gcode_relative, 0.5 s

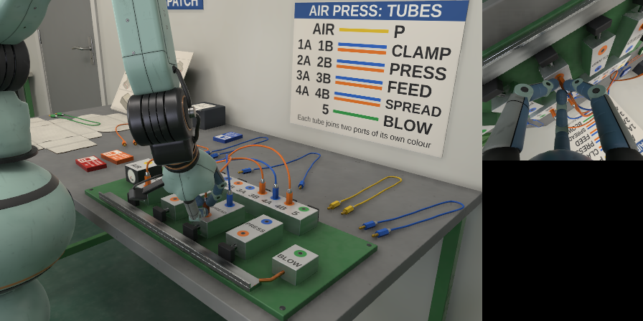R 170 -328 67, 57 19 -80, 71 38 60, 8, tips 0 -15 147, 9 5 146, -10 4 146. Base. Camera -382 -778 406, 78 52 -34, 55 -83 0

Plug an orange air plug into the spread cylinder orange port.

G91 G1 X-2.3 Y-1.0 Z-10.6 A0.0 B0.0 C0.0 S0.0
M100 (index) 0.1 -0.9 0.2
